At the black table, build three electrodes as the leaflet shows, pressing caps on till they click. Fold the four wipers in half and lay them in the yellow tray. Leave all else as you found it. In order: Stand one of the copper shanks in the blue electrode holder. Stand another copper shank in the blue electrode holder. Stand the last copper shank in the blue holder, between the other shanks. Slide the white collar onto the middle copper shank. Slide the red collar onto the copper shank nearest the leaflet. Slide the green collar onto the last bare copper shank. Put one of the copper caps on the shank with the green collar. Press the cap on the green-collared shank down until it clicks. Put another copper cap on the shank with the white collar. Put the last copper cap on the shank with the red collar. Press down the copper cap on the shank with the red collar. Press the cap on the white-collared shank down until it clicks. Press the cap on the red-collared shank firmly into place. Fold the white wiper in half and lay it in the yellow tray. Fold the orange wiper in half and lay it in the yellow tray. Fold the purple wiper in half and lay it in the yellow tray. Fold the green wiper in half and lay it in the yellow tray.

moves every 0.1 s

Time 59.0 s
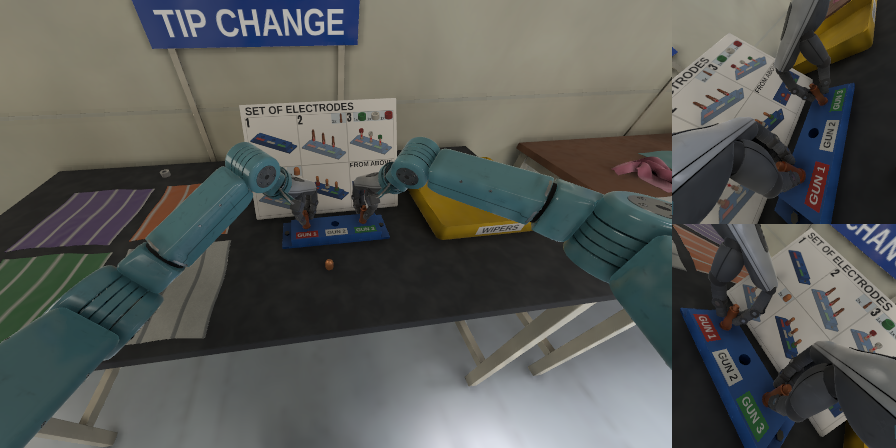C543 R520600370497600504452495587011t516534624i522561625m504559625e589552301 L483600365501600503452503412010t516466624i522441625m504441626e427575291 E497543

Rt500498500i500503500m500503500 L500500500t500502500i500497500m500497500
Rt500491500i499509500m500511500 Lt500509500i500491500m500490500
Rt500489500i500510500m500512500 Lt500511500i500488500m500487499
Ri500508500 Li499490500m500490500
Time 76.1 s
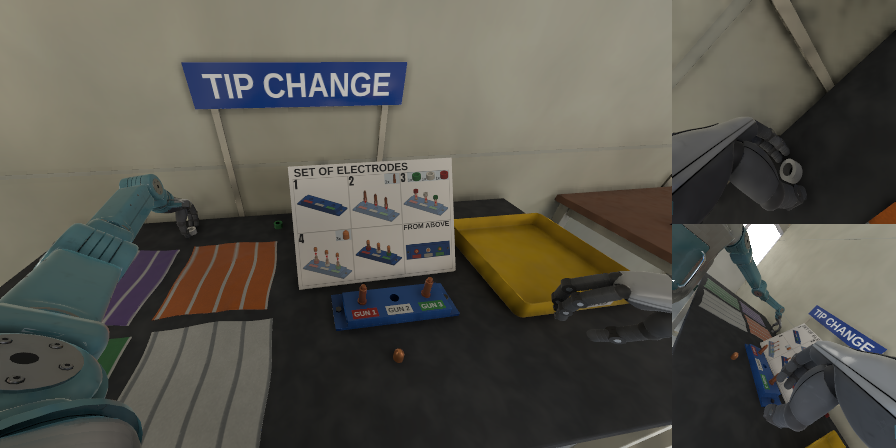C534 R592579305467592521422461549035t515522624i521572625m504572625e620560217 L383614412500600500515500401047t515484624i521422625m504422626e407564320 E534534

L500501500
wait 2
Lt500497500i500502500m500503500
Lt500491500i500508500m500509500
Lt500488500i500511500m500512500
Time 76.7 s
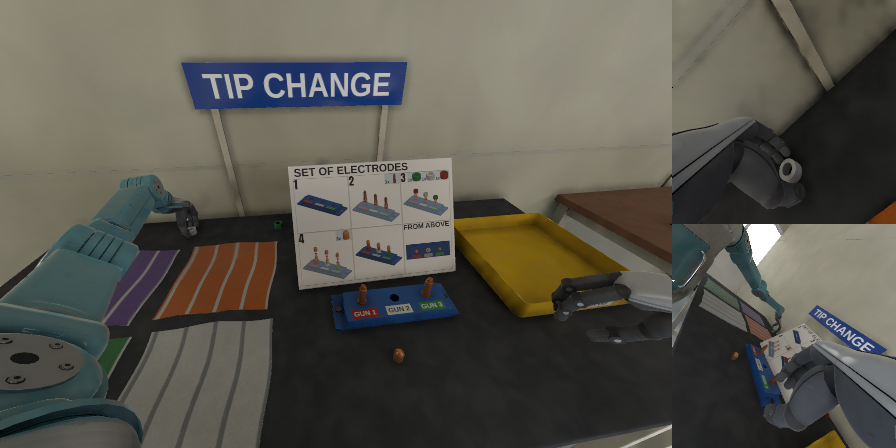C534 R592579305467592521422461549035t515522624i521572625m504572625e620560217 L383615412500600500515500401037t515479624i521427625m504428626e407564320 E534534

Lt500489500i500511500m500512500
Lt500492500i500504500m500506500
Lt500497500i500505500m500504499
Lt500498499i500502500m500502499
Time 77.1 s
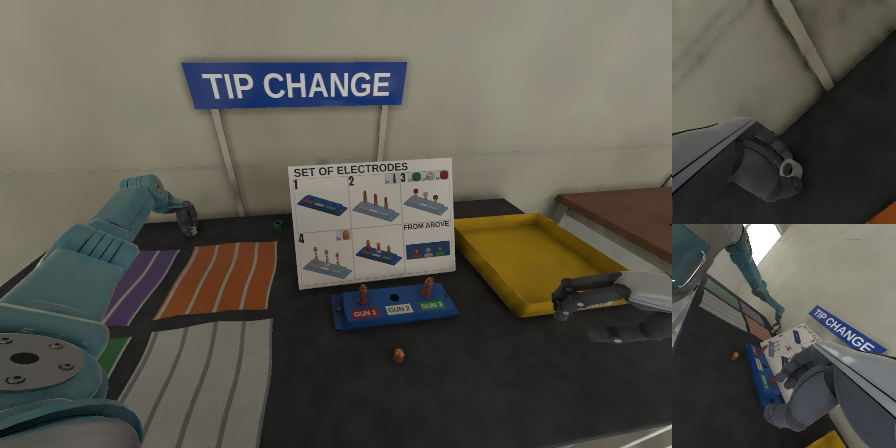C534 R592579305467592521422461549035t515522624i521572625m504572625e620560217 L383615412500600500515500401024t515473625i521434626m504435626e407564320 E534534

Lt501491497i500506498m500504498
Lt501484495i500509497m500506498
Lt501483495i500510497m500506498
Lt501489497i499507498
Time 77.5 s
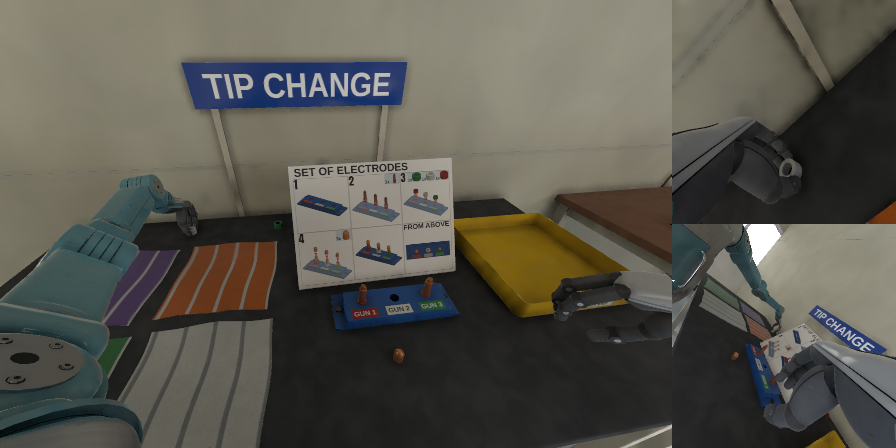C534 R592579305467592521422461549035t515522624i521572625m504572625e620560217 L383615412500600500515500401021t515471624i522435625m504435625e407564320 E534534

hold
hold
hold
R498500500500499500500 L500493500
